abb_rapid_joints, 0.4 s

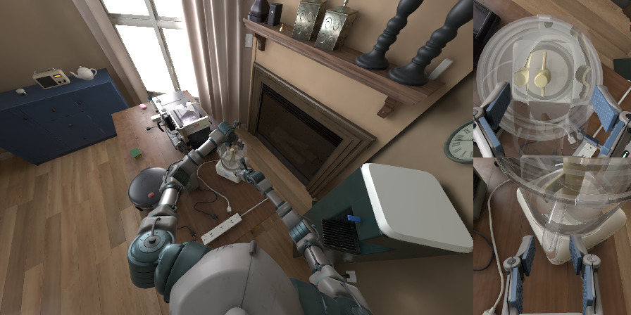R joints 41 0 -59 68 -145 42 -1, 567 174 950, 45 61 -65, 80 -60 0, 44. L joints 58 28 -45 76 -134 86 22, 660 229 1078, 38 -6 -93, -15 -99 0, 96. Torso joints 529. Base. Head 17 54. Camera 59 25 1823, 56 18 -81, 30 -95 0
T_ROB_R: MoveAbsJ [41.3,-0.4,-59.1,67.9,-145.5,42.3,-0.6], vmax, fine, tool0;
T_ROB_R: g_MoveTo 44.2;
T_ROB_L: MoveAbsJ [57.8,28.4,-45.2,76.1,-134.0,86.0,21.6], vmax, fine, tool0;
T_ROB_L: g_MoveTo 96.0;
Set_torso [529.0];
Set_base [0.0,0.0,0.0];
Set_head [17.5,53.7];

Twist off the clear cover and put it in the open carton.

T_ROB_R: MoveAbsJ [41.0,-0.3,-59.1,68.3,-146.0,42.1,-0.4], vmax, fine, tool0;
T_ROB_R: g_MoveTo 0.0;
T_ROB_L: MoveAbsJ [57.8,28.4,-45.2,76.0,-133.9,86.0,21.6], vmax, fine, tool0;
T_ROB_L: g_MoveTo 46.5;
Set_head [17.4,53.7];
